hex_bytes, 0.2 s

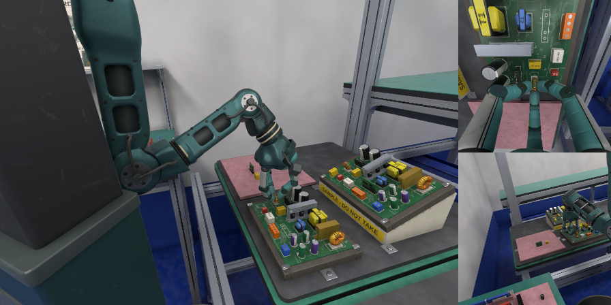R 98 331 475, 0 100 3, -97 0 26, 7, tips 0 -13 152, 11 6 152, -9 5 152. Base. Camera 334, -3 40 92, 100 6 0

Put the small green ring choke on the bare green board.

8027FF821800800800FFF800800800800800800800800800800800800
